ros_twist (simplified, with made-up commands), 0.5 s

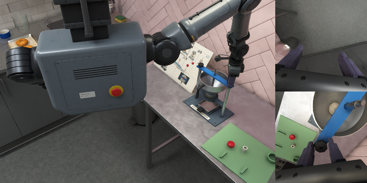R 228 -668 275, 0 0 -100, 93 -37 0, 39. L 636 204 232, 0 0 -100, 0 100 0, 94. Base. Camera -749 -36 1159, 75 -10 -66, -17 -99 -3

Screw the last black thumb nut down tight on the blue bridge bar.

right_twist: {linear: {x: 0.000, y: 0.000, z: 0.000}, angular: {x: 0.00, y: 0.00, z: 0.01}}
right_gripper: {position: 0.000}
left_twist: {linear: {x: 0.000, y: 0.000, z: 0.000}, angular: {x: 0.00, y: 0.00, z: 0.00}}
left_gripper: {position: 0.094}
cmd_vel: {linear: {x: 0.000, y: 0.000}, angular: {z: 0.000}}
